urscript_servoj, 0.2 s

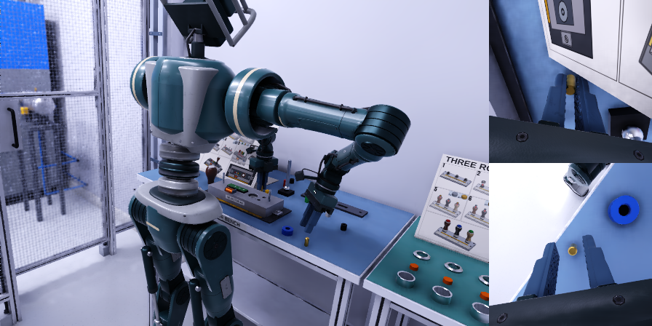R joints 71 96 -109 133 -97 65 -106, 185 -330 68, -24 21 -95, 64 77 1, 28. L joints 68 16 -96 90 -111 78 148, 416 13 27, 0 -1 -100, 95 -33 0, 11. Torso joints 492. Base. Camera -655 -759 540, 74 60 -30, 65 -76 8
servoj([1.2381, 1.6797, -1.9044, 2.3261, -1.6856, 1.1350, -1.8519]) # right
rq_move(190) # right
servoj([1.1885, 0.2789, -1.6715, 1.5621, -1.9406, 1.3642, 2.5783]) # left
rq_move(230) # left
set_torso([0.492])
set_base([0.000, 0.000, 0.0000])

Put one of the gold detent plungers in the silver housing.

servoj([1.2164, 0.2819, -1.6606, 1.6086, -1.9200, 1.3956, 2.5629]) # left
rq_move(254) # left
